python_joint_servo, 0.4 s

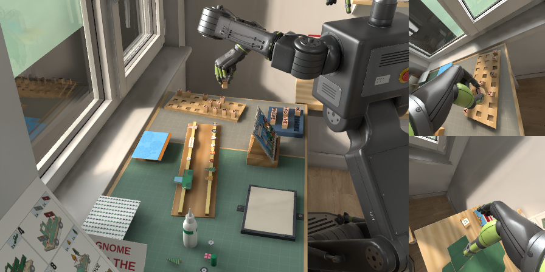R joints 105 54 -71 117 -101 97 -119, 448 -204 363, 0 0 -100, 100 0 0, 96, tips 15 -12 123, 21 106 124, 4 106 125, -13 107 122, -28 104 102. L joints 99 33 -116 97 73 -99 146, 495 247 107, 1 0 -100, -15 -99 -1, 6, tips 15 -31 124, 16 -59 126, 7 -45 63, -10 -42 56, -22 -41 51. Torso joints 340. Base. Camera -885 923 853, 77 -33 -55, -39 -92 1
right.servo_j([1.838, 0.936, -1.231, 2.047, -1.754, 1.697, -2.080])
right.gripper.move(0.096)
right.move_thumb(0.015, -0.012, 0.123)
right.move_index(0.021, 0.106, 0.124)
right.move_middle(0.004, 0.106, 0.125)
right.move_ring(-0.013, 0.107, 0.122)
right.move_little(-0.028, 0.104, 0.102)
left.servo_j([1.719, 0.574, -2.022, 1.698, 1.271, -1.721, 2.547])
left.gripper.move(0.006)
left.move_thumb(0.015, -0.031, 0.124)
left.move_index(0.016, -0.059, 0.126)
left.move_middle(0.007, -0.045, 0.063)
left.move_ring(-0.010, -0.042, 0.056)
left.move_little(-0.022, -0.041, 0.051)
torso.move(0.340)
base.move(0.000, 0.000, 0.000)

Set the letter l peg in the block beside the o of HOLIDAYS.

left.servo_j([1.780, 0.610, -2.066, 1.955, 1.081, -1.584, 2.316])
left.gripper.move(0.000)
left.move_thumb(0.016, -0.041, 0.121)
left.move_index(0.018, -0.048, 0.122)
left.move_ring(-0.010, -0.043, 0.056)
left.move_little(-0.021, -0.041, 0.052)
